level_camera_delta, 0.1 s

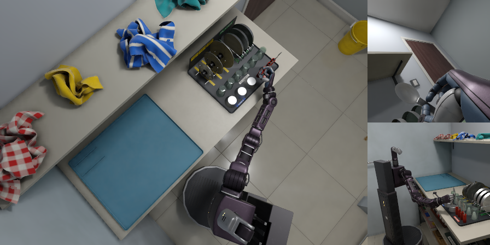R 448 1132 561, -71 -11 70, 66 -47 59, 1, tips 15 27 90, 16 47 92, 6 36 55, -8 33 50, -17 32 45. Base. Camera 1290, 0 98 21, 100 0 0

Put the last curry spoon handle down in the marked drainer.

R500509499500500500499t501504498i501496498m500500500r500500500l501500500 B500500500
